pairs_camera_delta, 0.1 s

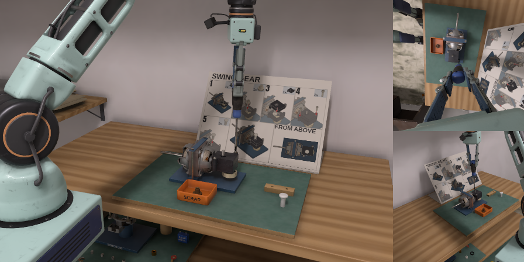R 112 -121 1055, -2 95 32, 0 -32 95, 31. Base. Camera 533, 0 -94 -34

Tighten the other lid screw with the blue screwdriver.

position x=+0 y=+7 z=+2 rotation rx=+0.0 ry=-0.9 rz=-0.3 grip=-31 | base forward=+0 left=+0 turn_left=+0.0
